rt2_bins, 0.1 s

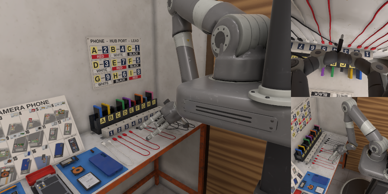R 467 -135 866, 72 -1 -70, -5 100 -6, 0, tips 0 -14 157, 30 127 155, 0 3 158, -30 127 155. Base. Camera -108 535 1267, 68 -68 -27, -72 -70 -4

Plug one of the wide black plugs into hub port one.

0 122 130 127 126 115 129 255 128 128 128 128 128 128 128 128 128 128 128 128 128 128 128
